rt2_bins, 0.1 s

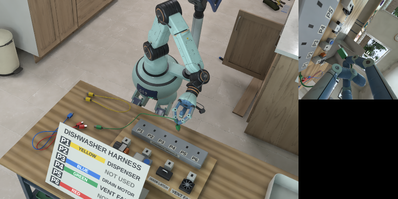R 446 342 201, 94 1 -35, 35 6 93, 11, tips 0 29 101, 6 -2 141, -5 -3 140. Base. Camera 1393 563 1333, -64 -25 -72, -45 89 9

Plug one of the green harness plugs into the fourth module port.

0 127 129 114 112 127 135 213 128 128 128 128 128 128 128 128 128 128 128 128
